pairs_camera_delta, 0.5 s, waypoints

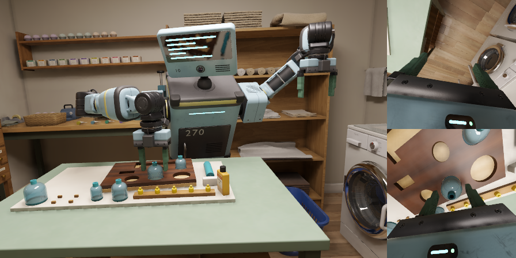R -127 123 815, 5 98 18, 98 -1 -18, 64. L 442 -127 900, 4 98 19, 98 -7 16, 110. Base. Camera 344, -4 -98 -19

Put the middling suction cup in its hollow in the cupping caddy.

R: position x=-39 y=-31 z=-44 rotation rx=+0.6 ry=+11.6 rz=+2.1 | L: position x=+0 y=+0 z=+0 | base forward=+0 left=+0 turn_left=+0.0
